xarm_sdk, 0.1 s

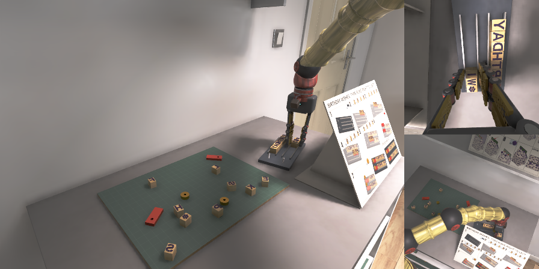R 575 -538 45, 0 0 -100, 100 9 0, 32. Base. Camera 307 345 445, 59 -70 -40, -77 -64 -1
arm.set_servo_cartesian([574.7, -537.5, 44.8, -180.0, 0.2, 95.2])
arm.set_gripper_position(203)
base.move(0.0, 0.0, 0.0)

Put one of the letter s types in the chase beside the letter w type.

arm.set_gripper_position(216)
base.move(0.2, 0.0, 0.0)
